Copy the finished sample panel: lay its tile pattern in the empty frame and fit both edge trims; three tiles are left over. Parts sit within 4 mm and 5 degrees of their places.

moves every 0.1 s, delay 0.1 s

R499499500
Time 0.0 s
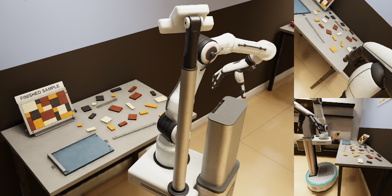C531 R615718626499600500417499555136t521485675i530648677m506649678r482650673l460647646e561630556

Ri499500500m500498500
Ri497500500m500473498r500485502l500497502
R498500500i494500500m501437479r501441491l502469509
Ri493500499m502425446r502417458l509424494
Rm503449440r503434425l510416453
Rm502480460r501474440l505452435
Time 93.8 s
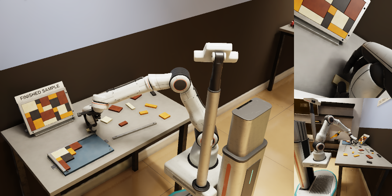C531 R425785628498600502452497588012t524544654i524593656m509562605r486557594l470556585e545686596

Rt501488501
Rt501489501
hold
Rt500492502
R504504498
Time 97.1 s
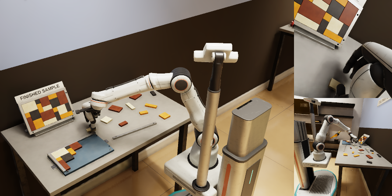C531 R425779628497600506456493589018t524539655i524595656m509562605r486557594l470556585e546686595

R482492507505517501500t496492509
R482502506505516501500t499500500i501498495
R487509504504513501500t499500500i500500501
R492512503503508501500t500495508i499504508
R496514502502504501500t501495509i499506510
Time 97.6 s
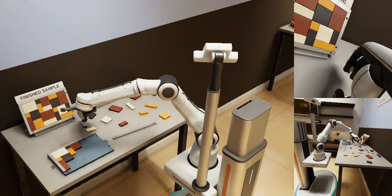C531 R416776632498599515484485598034t520528663i522606665m509562605r486557594l470556585e531695593

R501514501
R507509503500500500500
R511502506
R514499507t500499500
R514499507
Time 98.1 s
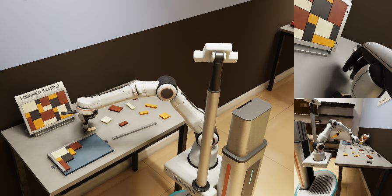C531 R418782634498599516486484598040t522524671i521609672m509562605r486557594l470556585e530696593

R514499508
R514499508
R514499507
R513499506
R508499504
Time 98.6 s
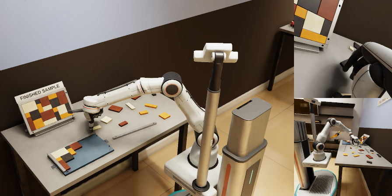C531 R425782638497599515486484598041t522523671i521609672m509562605r486557594l470556585e536692594

R503499502
hold
hold
R500493499
R501486499t500502497i500497495
R513481506500499500500t501506489i502492485
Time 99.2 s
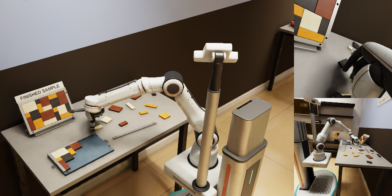C531 R426781638498599516486484598041t522523671i521609672m509562605r486557594l470556585e537691595

R528479514499497500500t502511484i502489486
R541482521498496500500t502510488i502490492
R546487523498495499500t501508494i500497498
R549492525498495499500t500503500
R549494525498496499500t499496503i501497499m500500499r500500499l501500499
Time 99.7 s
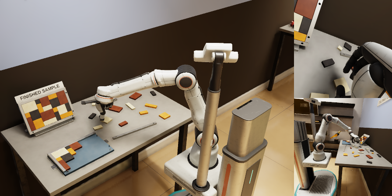C531 R442772646497599513480486597021t524537655i524596656m509562605r486557594l470556585e555682597

R549496524498496499500t499495500i500498500m500500501r500500501l501500500
R550498524498496499500t500502498i500498500m500500501r500500501
R550502525499496499500t501506497i500499500m500501500r500500499
R548506525499496499500t502509497i501495498m500500496r500500496l500500497
R547510524499496498500t501500500i500499500m500501500r500500499l500500499
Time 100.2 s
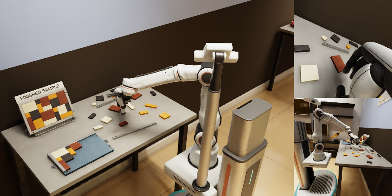C531 R467771657496600509472490595020t523536655i524595656m509561606r486557594l470556585e581677595

R547514524499496498500t500502500i500497500m500500499r500500499l500500499
R546517524499496499500t500498501i500502501m500500502r500500502l500500502
R543518522499497499500
R535515517499498499500m500500502
R525511512500498499500
